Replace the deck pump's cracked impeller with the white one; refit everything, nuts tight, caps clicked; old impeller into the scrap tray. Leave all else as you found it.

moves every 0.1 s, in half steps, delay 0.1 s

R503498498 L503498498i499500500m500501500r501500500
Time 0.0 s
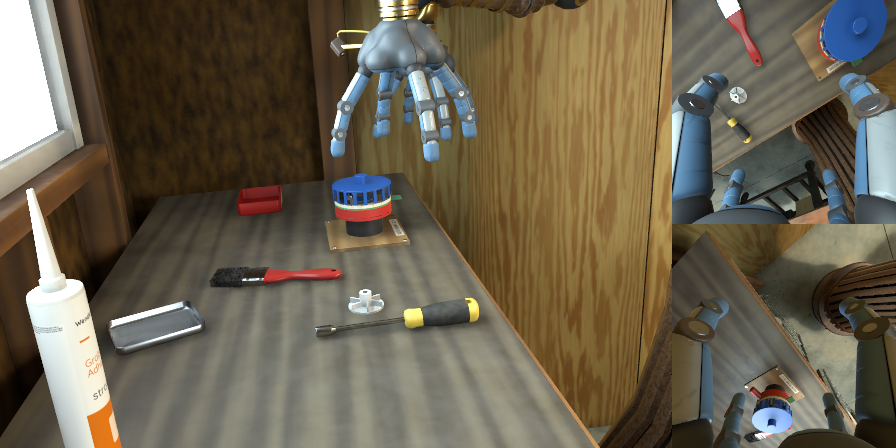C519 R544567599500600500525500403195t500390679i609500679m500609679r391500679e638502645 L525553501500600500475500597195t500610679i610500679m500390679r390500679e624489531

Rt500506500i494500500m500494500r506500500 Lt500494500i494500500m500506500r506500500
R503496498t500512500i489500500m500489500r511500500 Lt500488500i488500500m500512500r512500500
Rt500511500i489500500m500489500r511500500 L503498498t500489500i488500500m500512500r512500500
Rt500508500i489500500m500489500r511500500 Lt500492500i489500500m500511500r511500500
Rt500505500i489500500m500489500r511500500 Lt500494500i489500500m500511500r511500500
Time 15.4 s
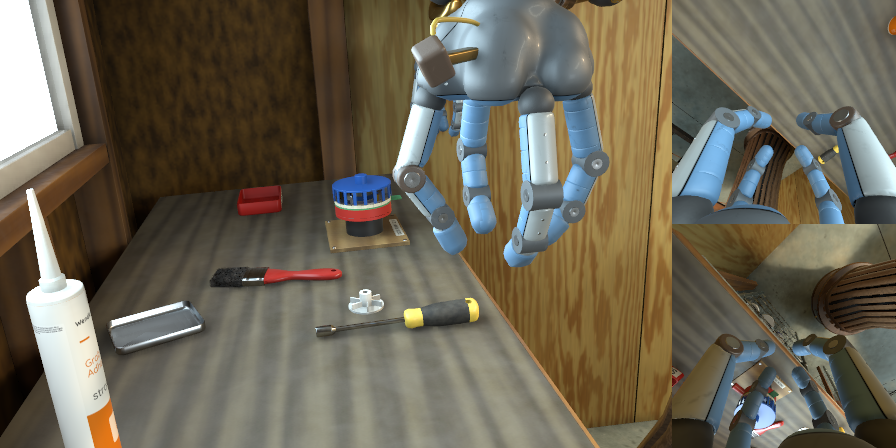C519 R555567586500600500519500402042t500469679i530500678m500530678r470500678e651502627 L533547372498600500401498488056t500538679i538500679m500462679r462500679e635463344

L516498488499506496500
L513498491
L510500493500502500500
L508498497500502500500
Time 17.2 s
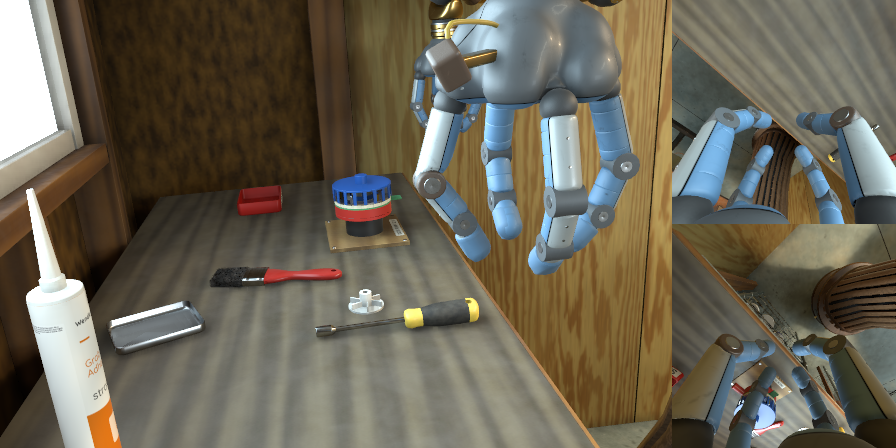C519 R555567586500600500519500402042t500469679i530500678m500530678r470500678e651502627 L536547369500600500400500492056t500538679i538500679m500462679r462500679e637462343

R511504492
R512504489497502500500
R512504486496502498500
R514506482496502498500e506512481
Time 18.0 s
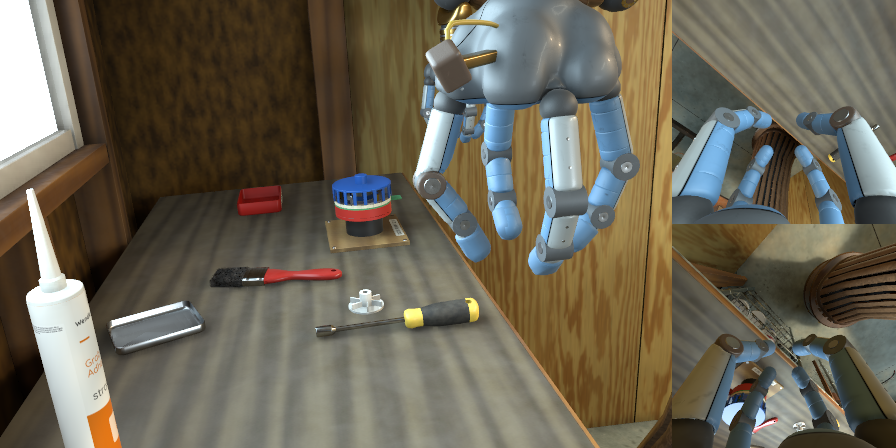C519 R560570577502600493514493401042t500469679i530500678m500530678r470500678e655506621 L536547369500600500400500492056t500538679i538500679m500462679r462500679e637462343

R519508469493506498500e509516476
R520508466492506496500e510516473
R518506464490506497500e510518470
R519506461492506499500e514518468
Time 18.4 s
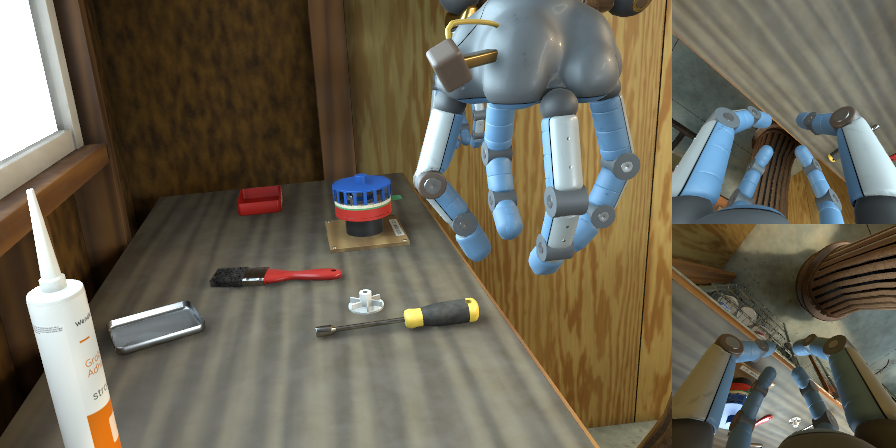C519 R564571569504599487509487401042t500469679i530500678m500530678r470500678e659509616 L536547369500600500400500492056t500538679i538500679m500462679r462500679e637462343

R518506460492506499500e511518465
R516506458490506497500e510518463
R515508459490506497500e509518461
R512508459493508498500e510518460
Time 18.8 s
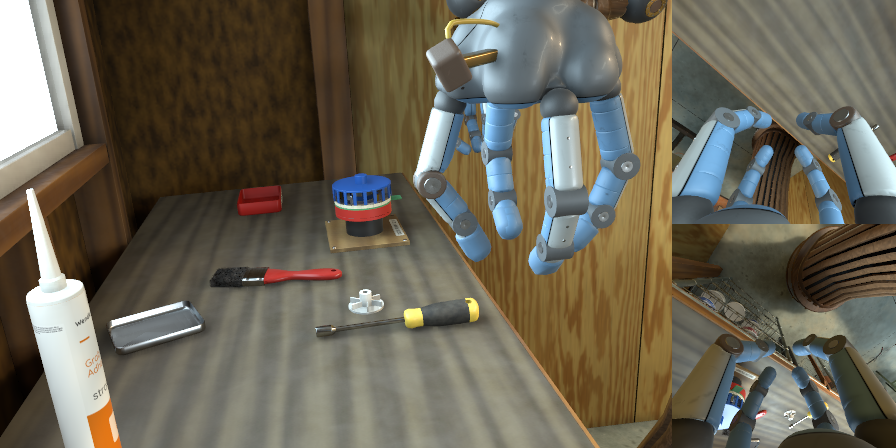C519 R567573561505598481505481402042t500469679i530500678m500530678r470500678e662511611 L536547369500600500400500492056t500538679i538500679m500462679r462500679e636462343

R510506460494508499500e509518459
R508506460493506500500e509518459
R507508462494506499500e508518457
R504508462494508499500e504518455
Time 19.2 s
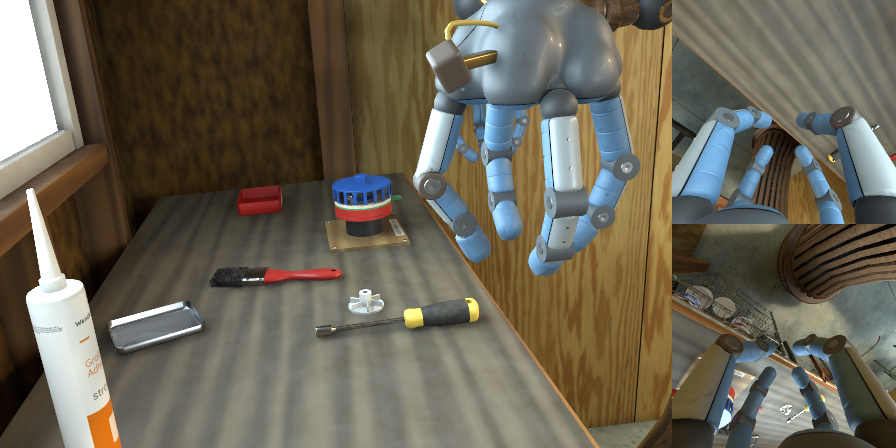C519 R569575550504597476499476403042t500469679i530500678m500530678r470500678e665516600 L536547369500600500400500492056t500538679i538500679m500462679r462500679e636462343

R500506463494508499500e504516455
R497506462496508501500e503516453
R495506466497508502500e501516454
R492504466497508502500e499516454
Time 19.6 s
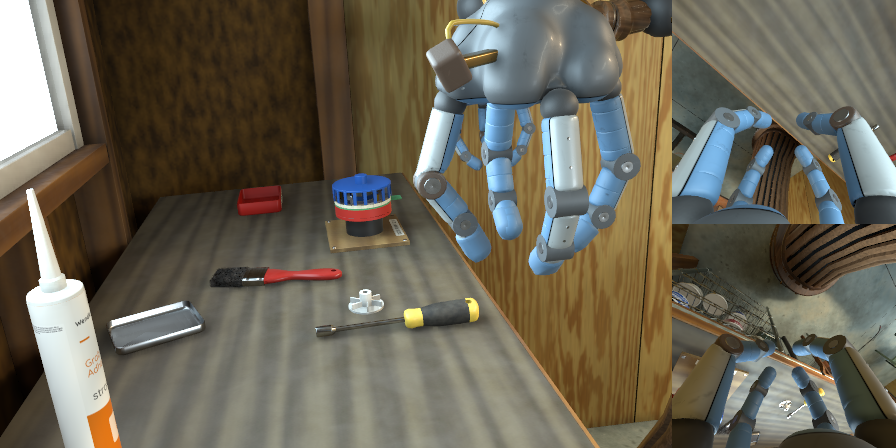C519 R568576542502596473493473404042t500469679i530500678m500530678r470500678e666518593 L536547369500600500400500492056t500538679i538500679m500462679r462500679e636462343

R488502467497508502500e495514452
R482502466497508502500e491512450
R481500467498508504500e489512451 L502498503
R475498466498508504500e486512453
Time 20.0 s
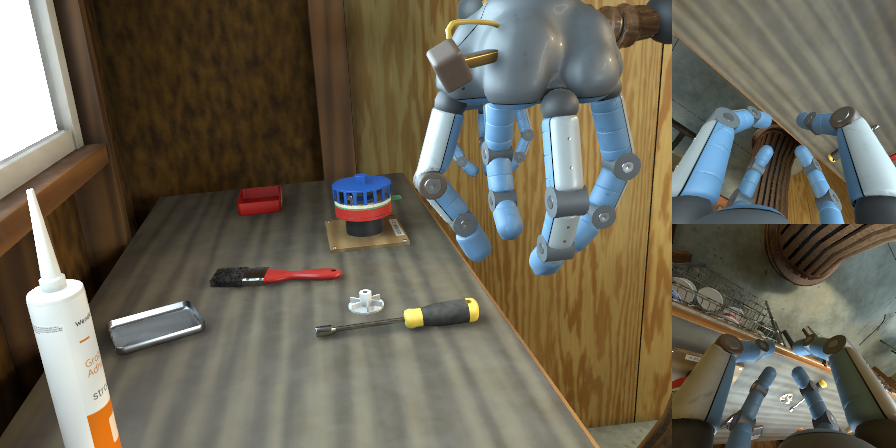C519 R564577533498596471487471405042t500469679i530500678m500530678r470500678e666521580 L536547369500600500400500492056t500538679i538500679m500462679r462500679e636462343

R471498467499508506500e481512454
R468496466501508504500e479512454
R464494467501508504500e474510454
R459492468502508506500e473510456
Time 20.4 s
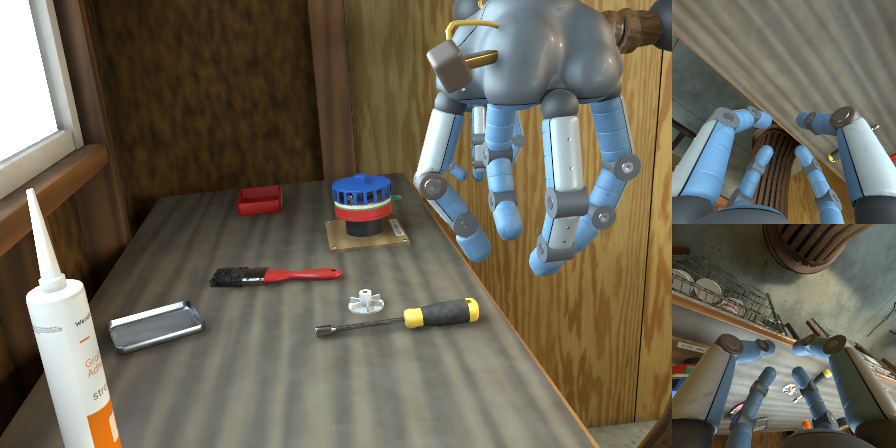C519 R556576525493595471483470406042t500469679i530500678m500530678r470500678e662524571 L536547369500600500400500492056t500538679i538500679m500462679r462500679e637462343

R456494467503510508500e469508458
R451494467506510508500e463508460
R446492467506510508500e457506462
R443490470507510510500e454506464
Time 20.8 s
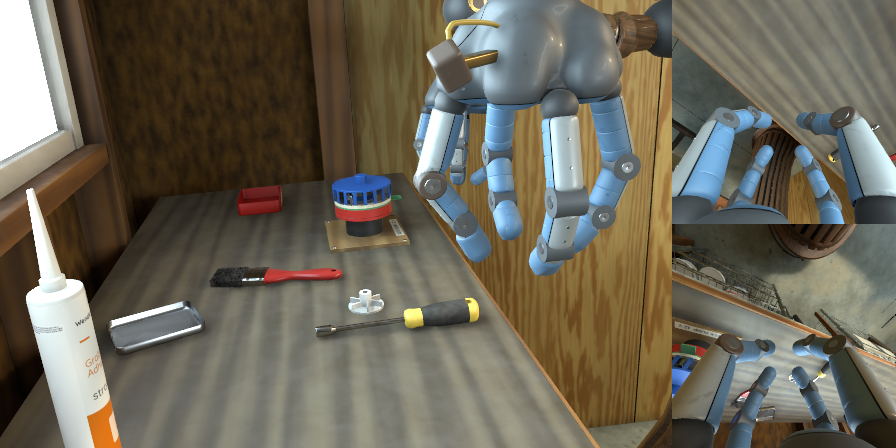C519 R545575517486596475477473407042t500469679i530500678m500530678r470500678e654525562 L536547369500600500400500492056t500538679i538500679m500462679r462500679e637462343

R441488474510510510500e452504468
R438488476511510512500e448502473
R434484484512510513500e446500477
R433482490512508513500e447500482
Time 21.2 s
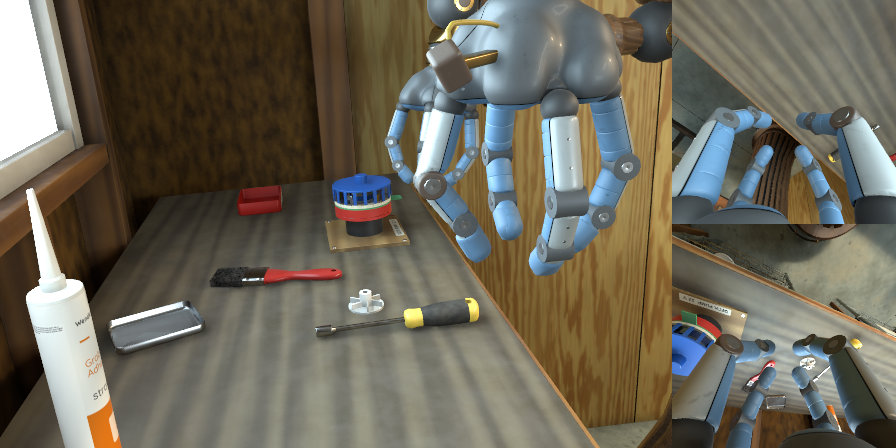C519 R530572512477596485472479406042t500469679i530500678m500530678r470500678e643526556 L536547369500600500400500492056t500538679i538500679m500462679r462500679e637462343

R433480497513508515500
R431478504516510515500
R432474508517510517500
R432472512516508518500e447494502
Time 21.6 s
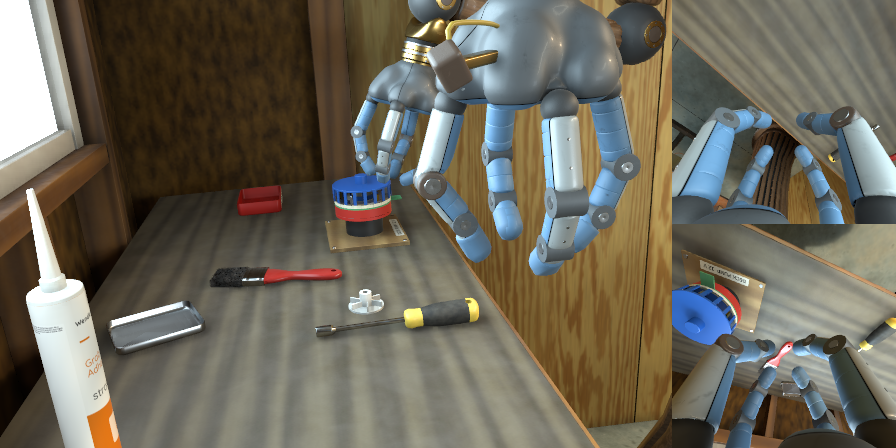C519 R516568512468595497468486406042t500469679i530500678m500531678r470500678e635526554 L536547369500600500400500492056t500538679i538500679m500462679r462500679e637462343

R433470514516506518500e445492510
R427464516517506520500e437490516
R431460511514504519500e434488521
R444464499506500515500e442488523
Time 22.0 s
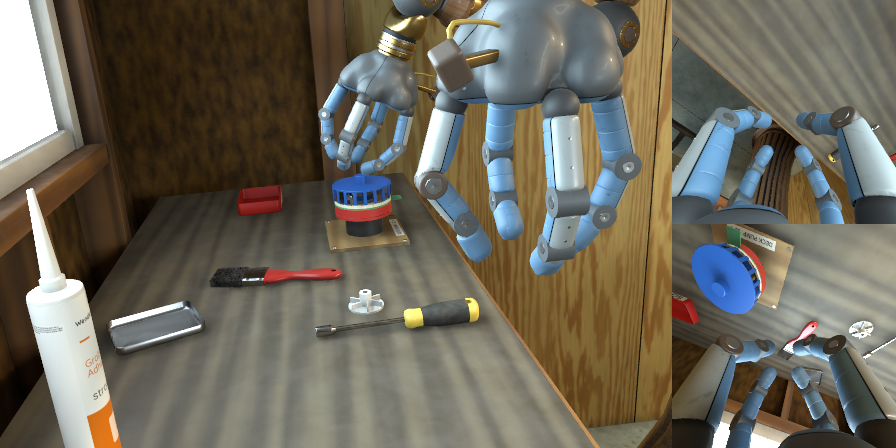C519 R499561515455588510465493407042t500469679i531500679m500531678r469500679e620523557 L536547369500600500400500492056t500538679i538500679m500462679r462500679e637462343

R457466489502496513500e447488526
R467468482500494510500e448486531
R478472477496492505500e448484533
R487476472494488502500e450482537
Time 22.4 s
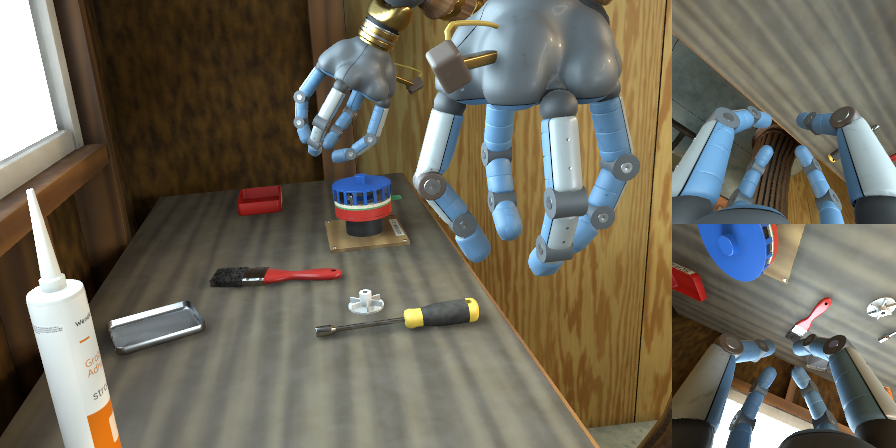C519 R491555512448585510468492405042t500469679i531500679m500531678r469500679e613522561 L536547369500600500400500492056t500538679i538500679m500462679r462500679e637462343

R494484472494488499500e452480540
R499492478493488498500e453478544
R505498486494490495500e454476549
R510506497493492490500e455474553
